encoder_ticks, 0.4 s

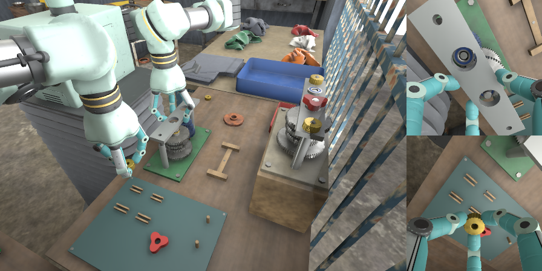R joints 127 55 -113 132 -100 100 -148, 353 -249 152, 0 0 -100, 99 15 0, 22, tips 0 -19 146, 17 9 145, -17 9 145. L joints 99 8 -82 116 -119 116 68, 350 -38 134, 4 0 -100, 100 -5 4, 45, tips 0 38 147, 21 -16 144, -21 -16 144. Torso joints 260. Base. Camera 620 -465 494, -29 69 -66, 93 37 -2
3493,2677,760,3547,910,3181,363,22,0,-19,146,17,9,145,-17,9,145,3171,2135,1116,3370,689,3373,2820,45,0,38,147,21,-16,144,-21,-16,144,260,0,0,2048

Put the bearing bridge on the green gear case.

3493,2676,760,3547,910,3181,363,8,0,-8,140,3,2,138,-4,0,138,3169,2131,1117,3376,687,3374,2829,30,0,19,142,19,-3,141,-19,-4,141,260,0,0,2048
